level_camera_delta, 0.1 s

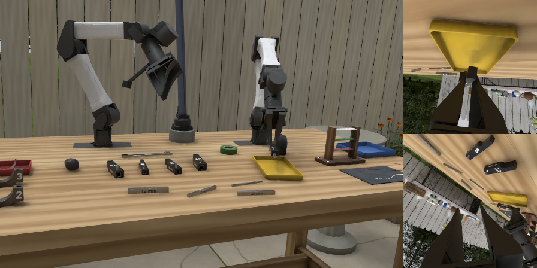R -116 151 1220, 48 66 -58, 28 51 81, 32. L 247 296 1231, -1 72 -69, 100 -4 -6, 12. Camera 360, 1 21 98, 100 -5 0

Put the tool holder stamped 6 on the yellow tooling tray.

R500500500500500500499 L504523502504488502490
